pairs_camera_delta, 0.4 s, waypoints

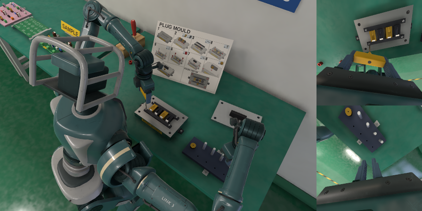R 269 202 817, -3 62 78, 93 -27 24, 16. L -63 -50 1028, -4 63 78, 43 71 -56, 75. Base. Camera 944, 2 -61 -79

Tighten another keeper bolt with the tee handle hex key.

R: position x=+0 y=+0 z=+0 | L: position x=+3 y=+2 z=-1 rotation rx=+1.0 ry=-30.3 rz=-38.9 grip=-10
